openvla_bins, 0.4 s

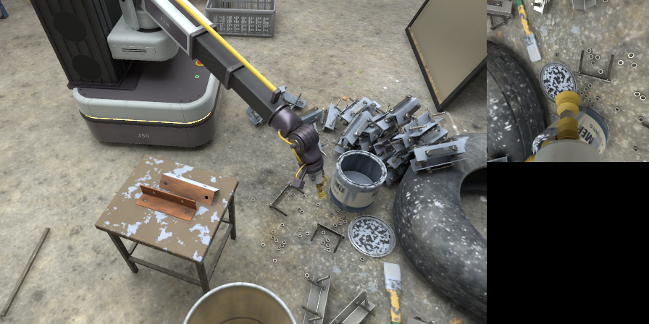R 234 102 1021, 36 86 38, -87 15 48, 40. Camera 1091, -1 -65 -76

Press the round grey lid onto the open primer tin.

203 153 157 150 88 128 255
